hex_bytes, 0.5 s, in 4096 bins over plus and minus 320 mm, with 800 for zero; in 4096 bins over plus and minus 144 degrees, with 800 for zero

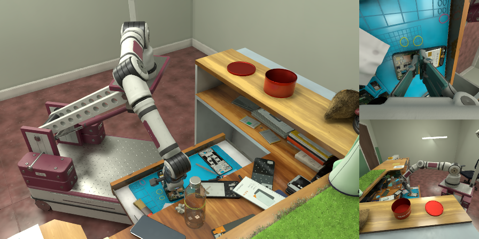R -60 946 843, -16 89 43, -32 -46 83, 0. Camera 980, -1 60 80, 100 2 0

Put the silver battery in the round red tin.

8008217DC84F801800FFF
